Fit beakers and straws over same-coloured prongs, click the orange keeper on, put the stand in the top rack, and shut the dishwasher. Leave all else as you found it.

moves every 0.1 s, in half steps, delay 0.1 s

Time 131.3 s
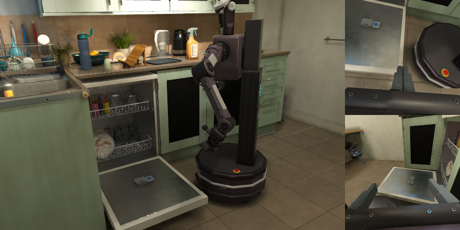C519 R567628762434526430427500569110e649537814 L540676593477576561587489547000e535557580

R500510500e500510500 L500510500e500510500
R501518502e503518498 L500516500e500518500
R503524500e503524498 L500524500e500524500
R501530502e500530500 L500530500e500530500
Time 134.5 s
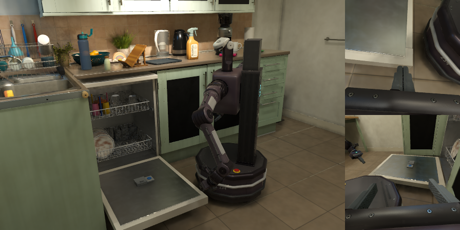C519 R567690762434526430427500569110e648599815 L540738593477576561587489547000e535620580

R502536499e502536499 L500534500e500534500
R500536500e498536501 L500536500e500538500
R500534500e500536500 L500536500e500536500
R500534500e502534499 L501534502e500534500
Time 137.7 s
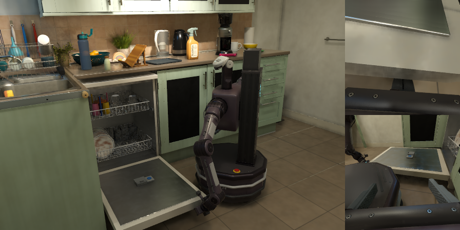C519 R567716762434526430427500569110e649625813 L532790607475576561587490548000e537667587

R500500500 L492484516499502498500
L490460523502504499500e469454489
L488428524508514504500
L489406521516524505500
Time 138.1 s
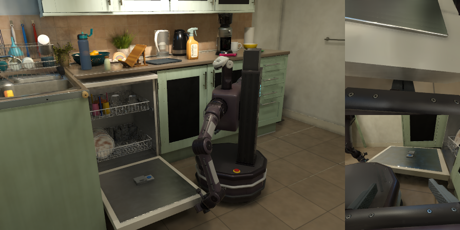C519 R567716762434526430427500569110e649625813 L532781609477572566589489544000e534660585

L488392517519526505500
L489386511519526505500
L490382513522526506500
L488382514522524506500
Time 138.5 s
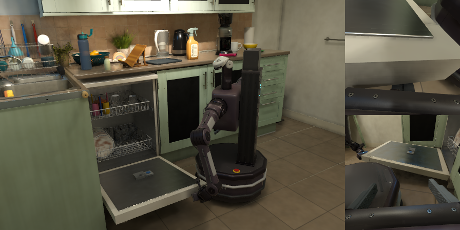C519 R567716762434526430427500569110e649625813 L530757612487559580596488524000e533642580

L486382518522522503500
L486382521522522503500
L484382525522520503500
L482384529521520501500
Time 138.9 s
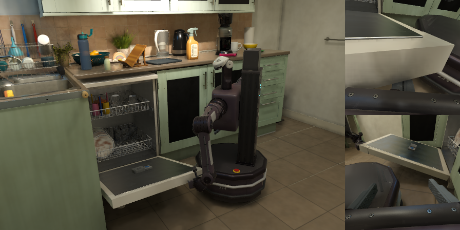C519 R567716762434526430427500569110e649625813 L527732617499544590599487508000e536623579

L480386533520520503500
L477386535521518501500
L476390541520518500500
L471392547520518500500
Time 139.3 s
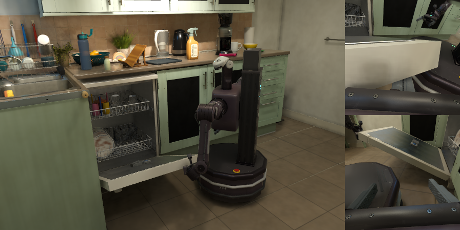C519 R567716762434526430427500569110e649625813 L524709624509532594599488495000e541608581

L468396557522518499500
L466400564524520495500
L462404572526522491500
L460408579526522488500
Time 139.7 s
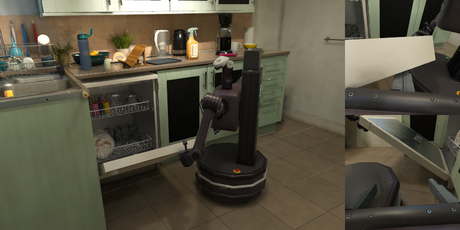C519 R567716761434526430427500569110e649625813 L518687634513522597599494488000e549598583

L457416586525522483500
L458422590524524482500
L463418586520518487500
L464418585517510492500
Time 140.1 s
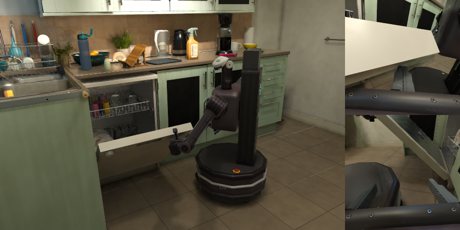C519 R567716762434526430428500569110e649625813 L508669650524507597597490476000e554604580

L461424588515506496500
L460428589513504497500
L459432592510500497500
L458436593509498498500
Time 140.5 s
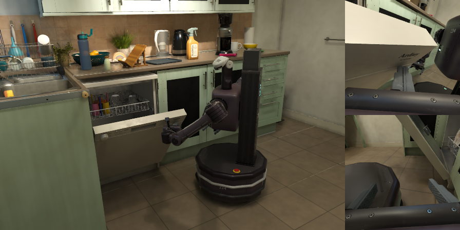C519 R567716762434526430427500569110e649625813 L499654667527498596596491473000e551613577

L457440596507496500500
L456444597506494501500
L454448598506492501500
L454456601504490499500
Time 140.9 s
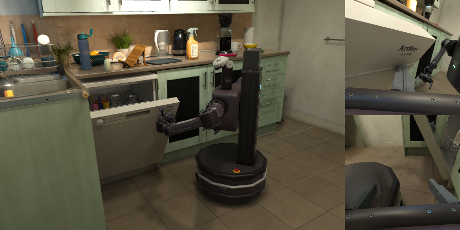C519 R567716762434526430427500569110e649625813 L489641686523493597597494476000e541622577

L452464602502488499500
L451472603500488500500
L449478604500486500500
L449474602501486502500
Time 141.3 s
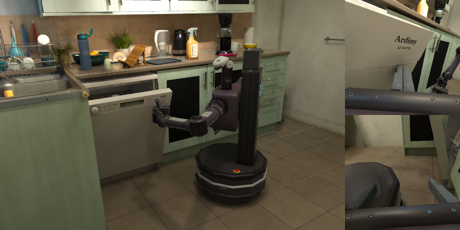C519 R567716762434526430427500569110e649625813 L477633708515490598599495485000e525634583

L449478602498484501500
L448482603498482501500e425540563
L448488603498478501500
L449496602497476502500
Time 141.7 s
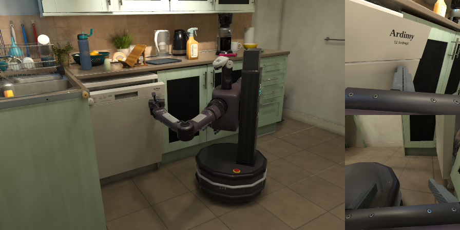C519 R567716762434526430427500569110e649625813 L466628729502490600600498498000e509644597

L453502594497478502500
L459504582497482502500
L469506561
L478508547499496498500
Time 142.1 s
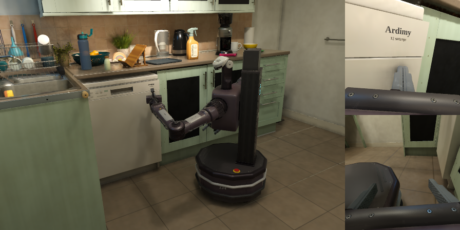C519 R567716761434526430427500569110e649625813 L458627744490492599600500510000e500648609

L478508547
L479508551
L483508553
L486508554
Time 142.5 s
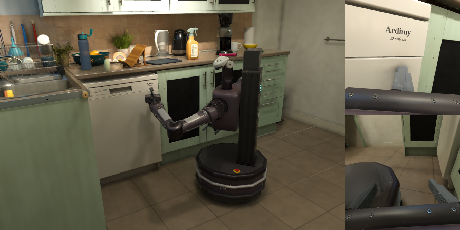C519 R567716761434527430427500568110e649625813 L456627748489492599599500511000e497648613

L499504506500500500500 B500500500
L498504507500500500500
hold
hold
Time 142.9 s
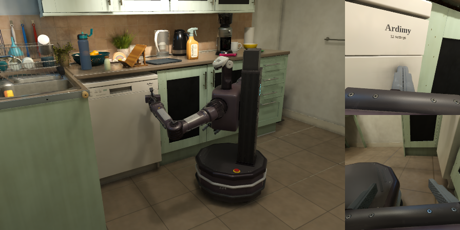C519 R567716762434526430427500569110e649625813 L456628748490493599599500510000e498648613

hold
L499498511
L499498508
L499498506
L506498495
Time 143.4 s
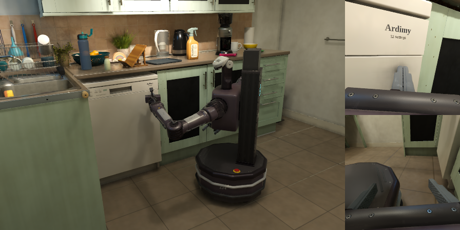C519 R567716761434526430427500569110e649625813 L456628748489493599599500511000e498648612

L516498478
L528498451
L536498432500500500540
L540498427500500500540
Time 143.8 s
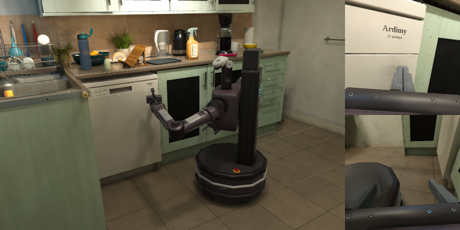C519 R567716762434526430427500569110e649625813 L460628741489492599599500511000e504647603

L540498427500500500540
L534500439500502500540
L526500455500502500540
L516500475500500500540
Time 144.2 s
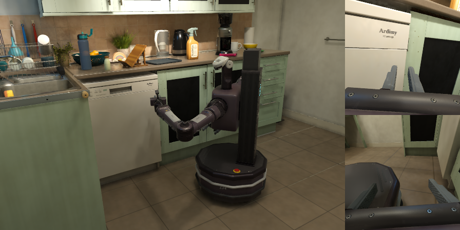C519 R567716761434526430427500568110e649625813 L468628726489493599599500511038e515641590

L507498490501500502540
L500498497501500502540
L500498500500500500540
hold
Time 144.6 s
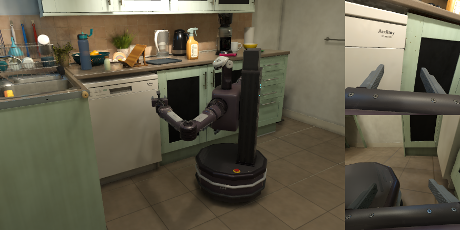C519 R567716761434526430427500568110e649625813 L469628724489492599599500511092e516641589

L502498499
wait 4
L502500499
L500500497
hold
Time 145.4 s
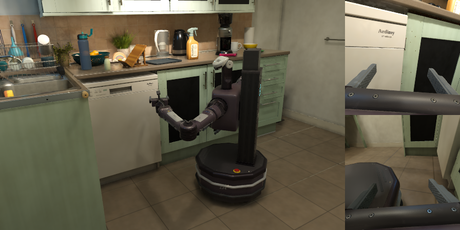C519 R567716761434526430427500568110e649625813 L469628724489493599599500511110e517641589

hold
hold
hold
hold
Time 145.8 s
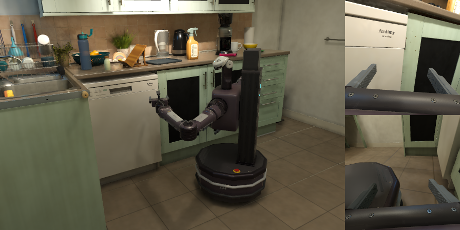C519 R567716761434526430427500568110e649625813 L469628724489493599599500511110e517641589

hold
hold
hold
hold
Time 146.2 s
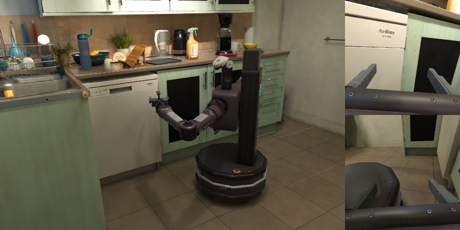C519 R567716761434526430427500568110e649625813 L469628724489493599599500511110e517641589

done
